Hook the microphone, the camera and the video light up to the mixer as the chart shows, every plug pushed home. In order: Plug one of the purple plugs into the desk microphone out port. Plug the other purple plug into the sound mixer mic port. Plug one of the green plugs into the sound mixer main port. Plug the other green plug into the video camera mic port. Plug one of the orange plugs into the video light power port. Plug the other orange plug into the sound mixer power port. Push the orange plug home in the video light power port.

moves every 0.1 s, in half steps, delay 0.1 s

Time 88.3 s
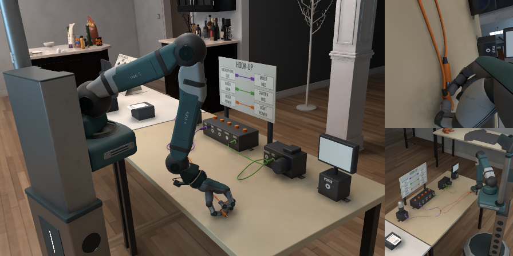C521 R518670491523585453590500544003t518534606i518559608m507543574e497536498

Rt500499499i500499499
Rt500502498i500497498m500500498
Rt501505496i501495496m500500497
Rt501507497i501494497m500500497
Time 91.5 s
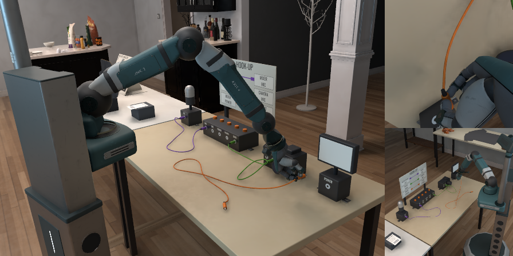C521 R588651513578549461478579557002t518534606i518557608m507545563e497535515

R520504507494488501500
Rt501509496i502491495
Rt501506497i502494496
R500498500500500500500t501505498i501494497
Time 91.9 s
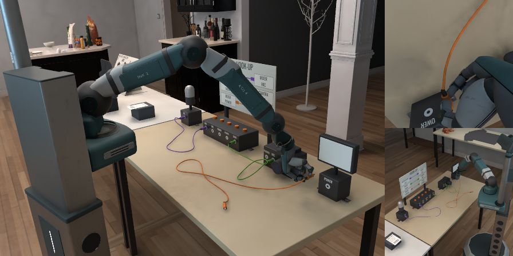C521 R594652515581548468471582549002t518534607i518557608m507545563e499540516

R500500500
hold
R504506494i501495497
R511514485497500499500
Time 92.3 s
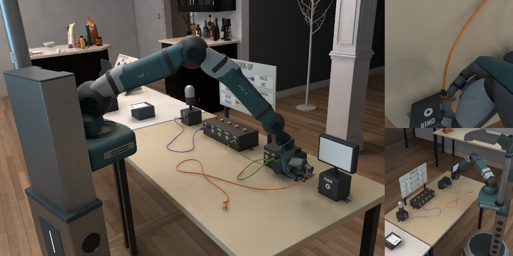C521 R594652515581548468471582549002t518534607i518556608m507545563e499540516

R521524473
R527530467497500497500
R527528467497500497500
R526524474497498497500t500506497i501494497
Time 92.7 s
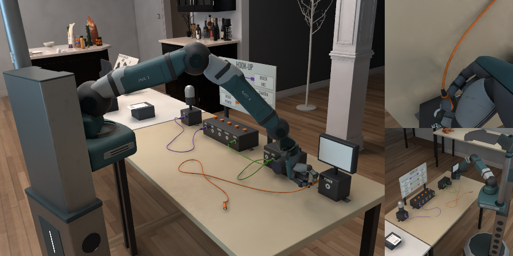C521 R598656510582547467471583547002t518534607i518556608m507545563e501546514

R523514488t500505497i501495497
R520506500
R514500507
R509500507t500505498
